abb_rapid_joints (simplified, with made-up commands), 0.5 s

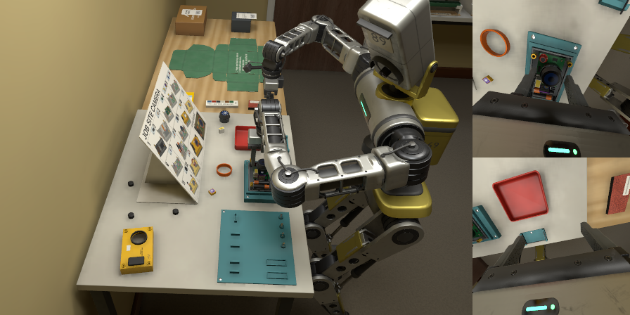R joints 97 68 -93 123 -86 92 -126, 362 -270 124, 1 0 -100, 1 -100 0, 110. L joints 79 13 -84 100 80 -96 -3, 380 -15 67, 0 0 -100, -100 -1 0, 55. Torso joints 377. Base. Camera 476 947 942, 0 -75 -67, -100 -3 4
T_ROB_R: MoveAbsJ [97.3,68.5,-92.8,122.7,-85.9,91.8,-126.3], v10, fine, tool0;
T_ROB_R: g_MoveTo 110.0;
T_ROB_L: MoveAbsJ [78.7,12.9,-83.6,99.9,79.7,-95.6,-3.4], v10, fine, tool0;
T_ROB_L: g_MoveTo 55.4;
Set_torso [376.8];
Set_base [0.0,0.0,0.0];

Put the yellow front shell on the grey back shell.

T_ROB_R: MoveAbsJ [97.3,68.4,-92.8,122.7,-85.9,91.8,-126.2], v10, fine, tool0;
T_ROB_L: MoveAbsJ [81.9,15.2,-81.2,99.8,83.1,-98.8,-10.1], v80, fine, tool0;
Set_base [0.1,0.0,0.0];
